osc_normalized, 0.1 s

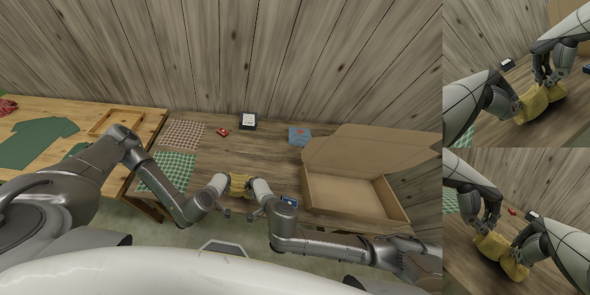R 399 -71 96, 19 21 -96, 95 20 23, 0, tips 19 52 131, 25 65 136, 6 62 136, -12 56 131. L 399 24 97, 19 -21 -96, -96 17 -23, 0, tips 19 -49 131, 18 -64 135, 5 -61 134, -11 -59 131. Base. Head 9 52. Camera 129 11 734, 61 9 -79, 15 -99 0

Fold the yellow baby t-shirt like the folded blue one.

[0.002, -0.001, 0.042, -0.002, 0.023, -0.002, 1.00, 0.000, 0.000, -0.006, 0.000, 0.000, 0.000, 0.000, 0.000, 0.000, 0.000, 0.000, 0.000, 0.003, 0.002, 0.048, 0.001, 0.035, 0.005, 0.99, 0.000, 0.000, 0.000, 0.000, 0.000, 0.000, 0.000, 0.000, 0.000, 0.000, 0.000, 0.000, 0.000, 0.000, 0.000, 0.000, 0.000]
